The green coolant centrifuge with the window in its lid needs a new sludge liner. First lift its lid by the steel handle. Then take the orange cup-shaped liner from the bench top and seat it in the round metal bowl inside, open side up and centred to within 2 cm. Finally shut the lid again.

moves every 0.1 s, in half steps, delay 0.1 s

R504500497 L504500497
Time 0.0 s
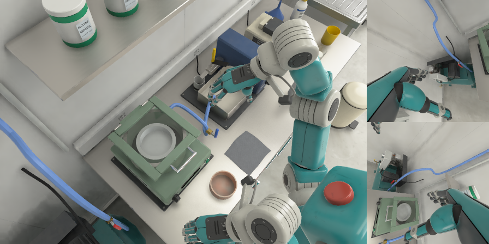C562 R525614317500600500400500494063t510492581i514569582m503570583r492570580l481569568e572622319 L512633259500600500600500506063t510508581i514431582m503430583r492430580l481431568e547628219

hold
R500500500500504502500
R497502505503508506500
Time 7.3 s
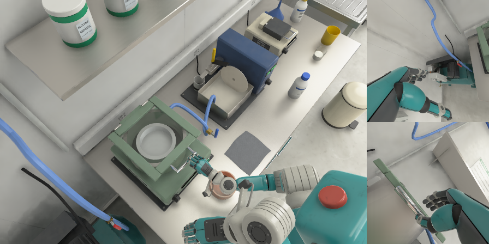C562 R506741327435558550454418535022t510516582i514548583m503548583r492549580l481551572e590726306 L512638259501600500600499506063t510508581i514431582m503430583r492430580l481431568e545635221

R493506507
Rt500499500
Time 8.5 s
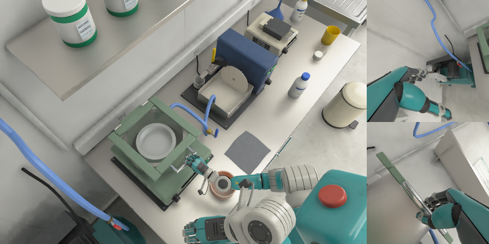C562 R503744329435558550454418535008t510522582i514540583m503540583r492541581l482541572e586726307 L512638259501600500600499506063t510508581i514431582m503430583r492430580l481431568e545635221

R504496497t500506500i500495500m500494500r500494500l500495500
R504486497502500502500t500502500i500495500m500494500r500495500l500499500
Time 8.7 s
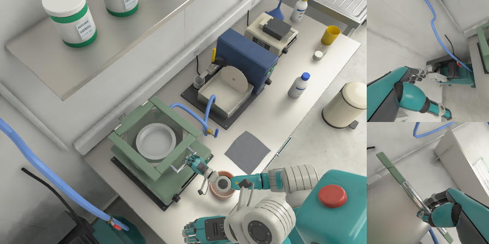C562 R503744329435558550454418535004t510524583i514538583m503536583r492537581l482539572e586726307 L512638259501600500600499506063t510508581i514431582m503430583r492430580l481431568e545635221

R502472498t500506498i500497499m500499499r500495499l501499500
R500446500503500504500t501515495i500496498m500499499r500498499l500499500
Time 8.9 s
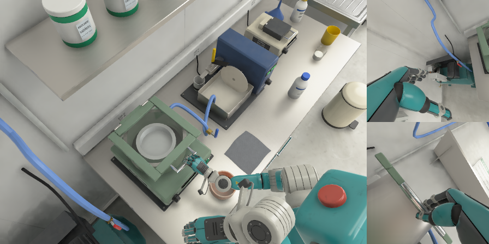C562 R503743329435557550455418535005t510519584i514536583m503534584r492534581l482537572e587726307 L512638259501600500600499506063t510508581i514431582m503430583r492430580l481431568e545635221

R500420500503500506500t502523492i499494497m500498498r501497499
R495402505503502506500t502524491i499494497m500497498r501497499
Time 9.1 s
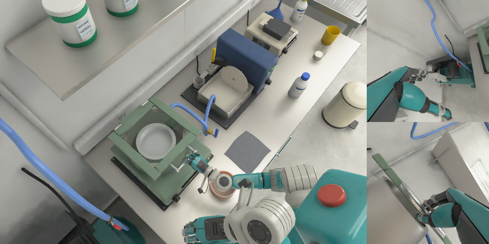C562 R503736330435556551456417534004t510520584i514534582m503534583r491533581l482537572e587726307 L512638259501600500600499506063t510508581i514431582m503430583r492430580l481431568e545635220

R486394513505500505500t502521492i499492497r501496498l500498499
R479392518505500505500i500492496r501495497l501498499e464488545
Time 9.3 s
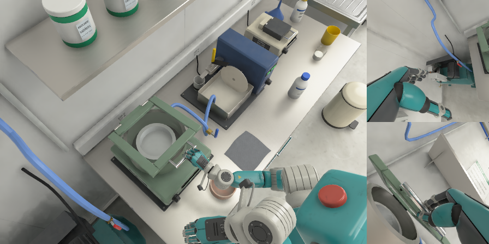C562 R502726330434554552457416534001t510523583i513534582m502533582r492533581l481537572e587726307 L512638259500600500600500506063t510508581i514431582m503430583r492430580l481431568e545635220

R474392523505500507500e451482554
R469396530505500507500r500497498e441476554
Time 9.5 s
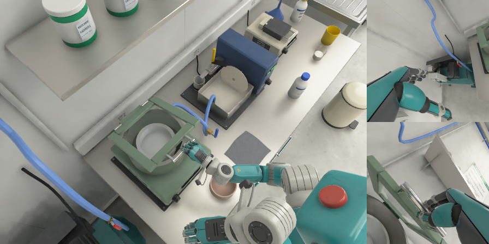C562 R499715333433552552459415532000t510523583i513533582m502532582r492532580l482536572e584725311 L512638259500600500600500506063t510508581i514431582m503430583r492430580l481431568e545635221

R464400533505500505500i500494497r500498499e436470551
R460400536503500506500i500495498e432462547
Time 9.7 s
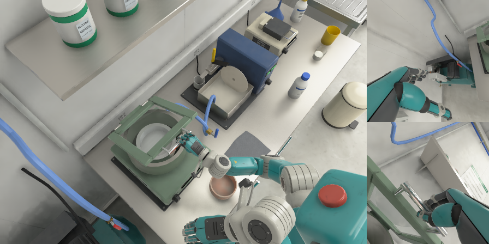C562 R495704336432550553461413530000t510524583i514532581m503532581r492532579l482536572e579723317 L512638259501600500600500506063t510508581i514431582m503430583r492430580l481431568e545635221

R455404541503500507500e429456544
R449412544505500507500t501517493e430452538
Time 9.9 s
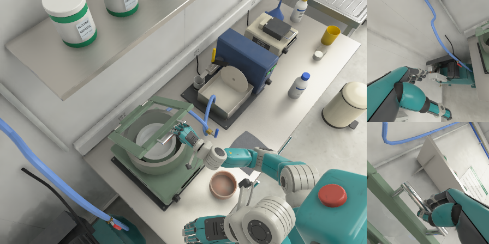C562 R490695341431548554462412529000t510525582i515533581m503531581r492532580l482536572e572719322 L512638259501600500600500506063t510508581i514431582m503430583r492430580l481431568e544635220

R446418547505500505500e433446531
R443424552505500505500e433442523
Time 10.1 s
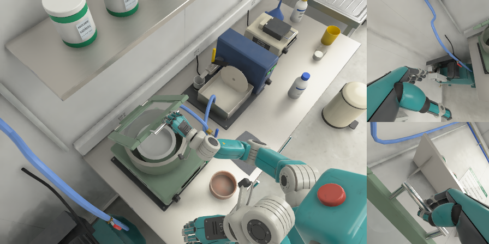C562 R484686346430545555464411528000t510525582i515533582m503531581r492531579l482537572e564714326 L512638259501600500600500506063t510508581i514431582m503430583r492430580l481431568e545635220

R439432556505500507500e433442513
R436438559503500507500
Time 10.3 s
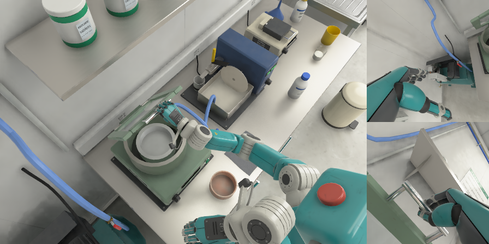C562 R477679352429543555465410526000t510526582i515533582m503531581r492531579l482536572e558708329 L512638259500600500600500506063t510508581i514431582m503430583r492430580l481431568e544635220

R434446559503500506500t502515494l501498499
R438454559505502505500
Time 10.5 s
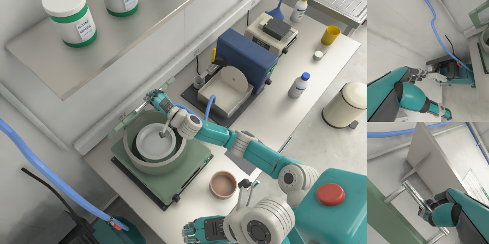C562 R470673359428541556468409526000t510526582i515532581m503531581r492531579l482536572e551702329 L512638259500600500600500506063t510508581i514431582m503430583r492430580l481431568e545635220

R446464551505502505500
R462476536503500504500
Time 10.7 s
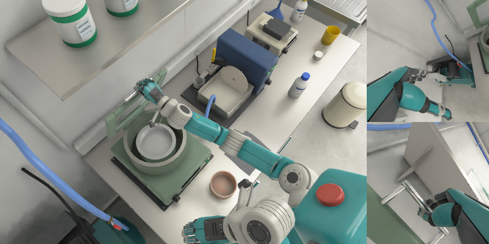C562 R463669366428539557470408524000t510526582i515532581m503531581r492531579l482536572e543695328 L512638259501600500600499506063t510508581i514431582m503430583r492430580l481431568e545635220

R479486518502498502500
R494492503
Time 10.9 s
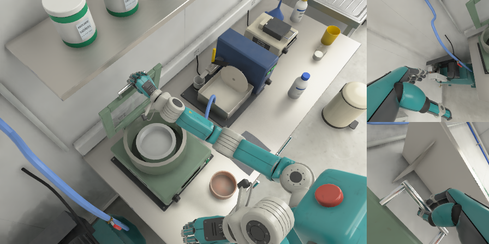C562 R458667370427538558471407524000t510526582i515532581m503531581r492531579l482536572e538688325 L512638259501600500600499506063t510508581i514431582m503430583r492430580l481431568e545635220

R503496493500498500500t501515494
R509496492
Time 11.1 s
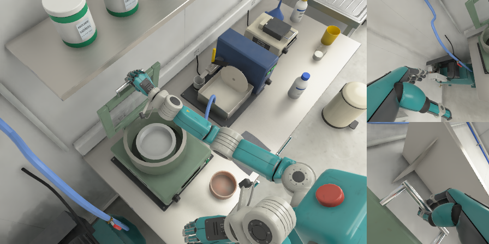C562 R457667370427537557471407523000t510526582i515532581m503531581r492531579l482536572e535684323 L512638259500600500600500506063t510508581i514431582m503430583r492430580l481431568e545635220

Ri498495497l501498499
hold
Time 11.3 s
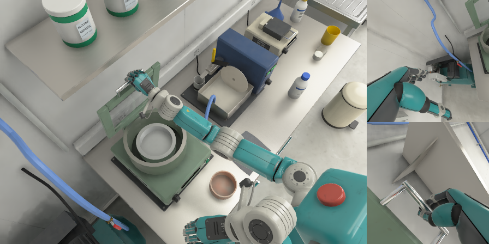C562 R457667370427537557471407523000t510526582i515532581m503531581r492531579l482536572e535684322 L512638259500600500600500506063t510508581i514431582m503430583r492430580l481431568e545635220

Rt501514495
R509498492t501507498i501497499l501499500
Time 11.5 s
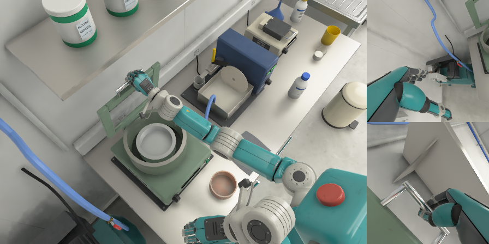C562 R457667370427537557470407523000t509526582i512532581m503531581r492531579l482536572e535684322 L512638259501600500600499506063t510508581i514431582m503430583r492430580l481431568e545635220

Rt501500500i501500500l501500500
R511496492t501498500i501502500m500502500r500502500l500502500
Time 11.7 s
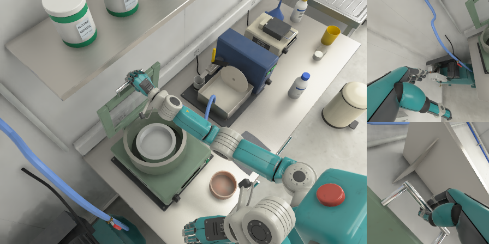C562 R457667370427537557471407523000t509526582i513533581m503531581r492531579l481537572e535684322 L512638259501600500600500506063t510508581i514431582m503430583r492430580l481431568e545635220

Rt501496500i501504500m500505500r500504500l500503500
R517494495500502502500t500490500i501511501m499513501r499515501l500508500
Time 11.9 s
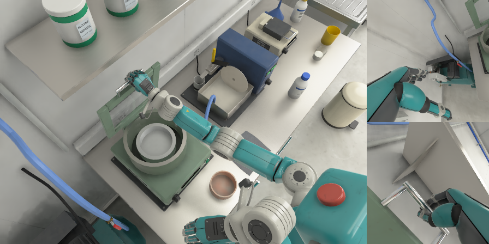C562 R457667370427537557471407523000t510524582i514534581m503532581r492532579l481538572e535684322 L512638259500600500600500506063t510508581i514431582m503430583r492430580l481431568e545635220

R526490489t500481500i500521502m500521502r500523501l500517500
R540496474500502498500t500485500l500513501
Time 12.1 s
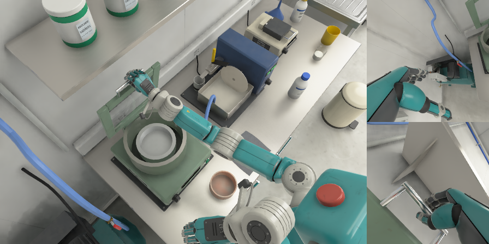C562 R458666370427537557471407523012t510519582i514541582m502540581r492540580l481543572e535685323 L512638259501600500600499506063t510508581i514431582m503430583r492430580l481431568e545635220

R557510459497500493500m501512501r500511500l501509500
R568530449492498489500l501505499
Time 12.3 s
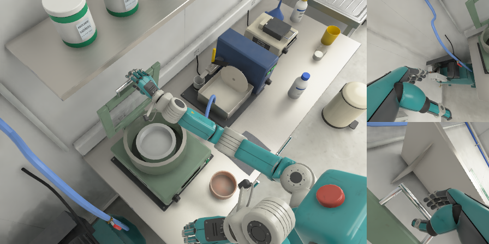C562 R462667367428538558470408524035t510508582i514554583m502552583r492554580l481554573e539689326 L512638259501600500600499506063t510508581i514431582m503430583r492430580l481431568e545635220

R573548446490500488500
R574562447489502486500e567546520
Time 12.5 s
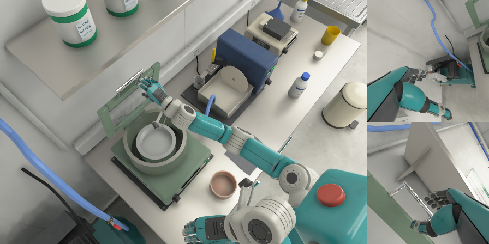C562 R469671362429543556466410527039t510507582i514555583m503555583r492556580l482556572e546696330 L512638259501600500600500506063t510508581i514431582m503430583r492430580l481431568e545635220

R572570450487502484500
R569572455487502484500
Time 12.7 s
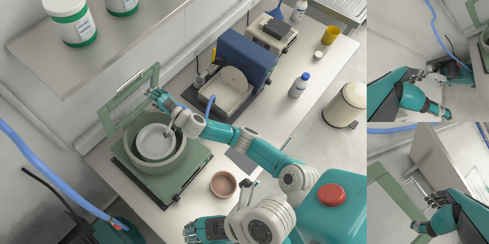C562 R477678356432549554461413530039t510506582i514555583m503556583r492556580l482557572e554701332 L512638259501600500600499506063t510508581i514431582m503430583r492430580l481431568e545635220

R567574457485502485500
R567576457487502484500
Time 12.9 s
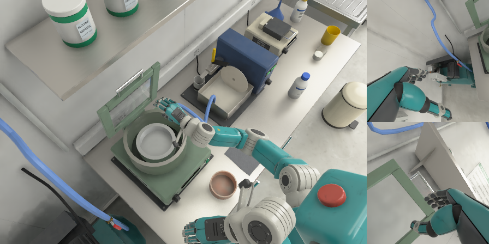C562 R484686352435556552456417535039t510506582i514555583m503556583r492556580l482558572e561705333 L512638259501600500600499506063t510508581i514431582m503430583r492430580l481431568e545635220

R567576457487502484500
R568576459487502484500
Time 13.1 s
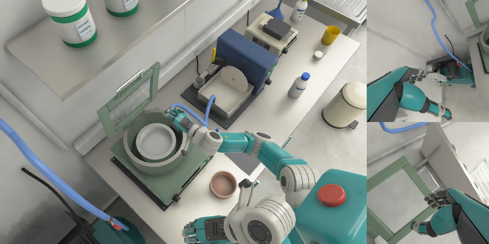C562 R490694347439562549452421539039t510506582i514555583m503556583r492556580l482558572e567709332 L512638259501600500600499506063t510508581i514431582m503430583r492430580l481431568e545635220

R566578459487502484500e561530476
R565578457487502484500e560524474
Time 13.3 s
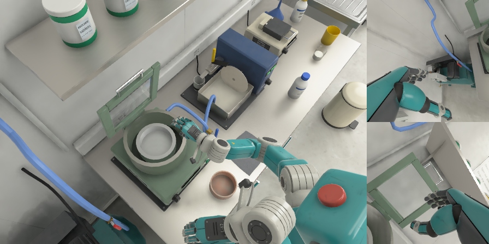C562 R499705342444569546446428544040t510506582i514555583m503556583r492556580l482558572e577715328 L512638259501600500600499506063t510508581i514431582m503430583r492430580l481431568e545635220

R565578457487502484500e562522470
R564578460487502484500e560518464
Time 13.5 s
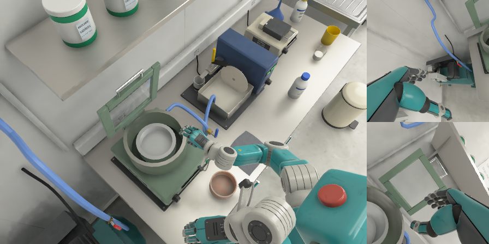C562 R504711338447573543444432546040t510506582i514555583m503556583r492556580l482558572e581716327 L512638259501600500600499506063t510508581i514431582m503430583r492430580l481431568e545635220

R562580460487502484500e560514462
R561580458487502484500e560508460
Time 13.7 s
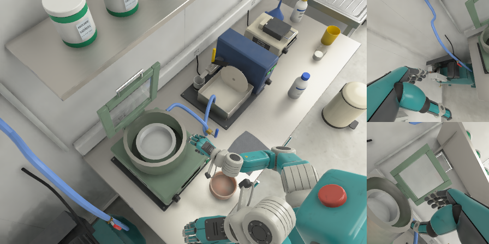C562 R511720334452578540440437550040t510506582i514555583m503556583r492556580l482558572e588718323 L512638259501600500600499506063t510508581i514431582m503430583r492430580l481431568e545635220

R561582458487502484500e558504461
R562582460487502484500e555498459
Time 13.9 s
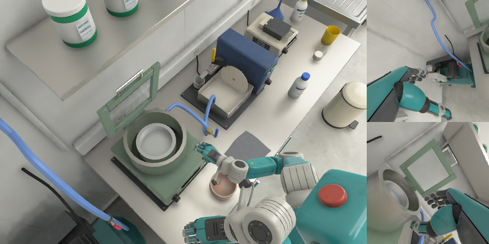C562 R517729330457582537437443553040t510506582i514555583m503556583r492556580l482558572e595719319 L512638259501600500600499506063t510508581i514431582m503430583r492430580l481431568e544635220

R562582460487502484500e551494460
R562580460487502484500e546492461
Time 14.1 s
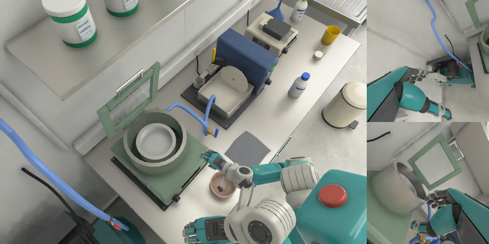C562 R523738326462586533434449556040t510506582i514555583m503556583r492556580l482558572e601719314 L512638259501600500600499506063t510508581i514431582m503430583r492430580l481431568e544635220

R562580460487502484500e542492464
R563580458485500485500e535490469
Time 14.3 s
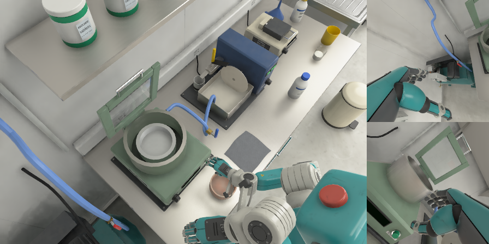C562 R530746322467590529432456559040t510506582i514555583m503556583r492556580l482558572e606718310 L512638259501600500600499506063t510508581i514431582m503430583r492430580l481431568e544635220

R563580458485500485500e528486485
R562580460487502484500e519488490
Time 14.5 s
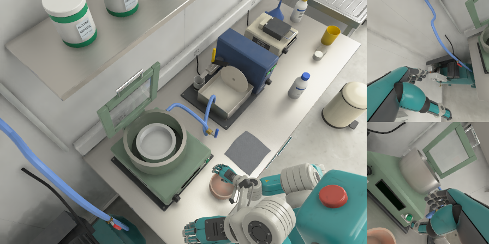C562 R536755317472593524430463561040t510506582i514555583m503556583r492556580l482558572e610717306 L512638259501600500600499506063t510508581i514431582m503430583r492430580l481431568e545635221

R560582460487502484500e508494499
R554582463488502488500e501502496
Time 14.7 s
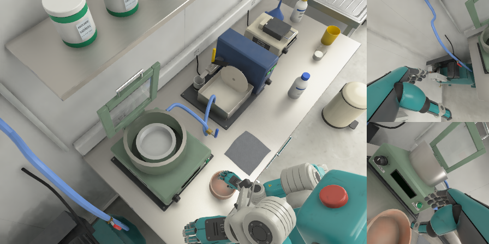C562 R543764313478595520429470563040t510506582i514555583m503556583r492556580l482558572e612715305 L512638259501600500600500506063t510508581i514431582m503430583r492430580l481431568e544635221

R543578471490500490500e491508498
R529564480495500493500e484512501
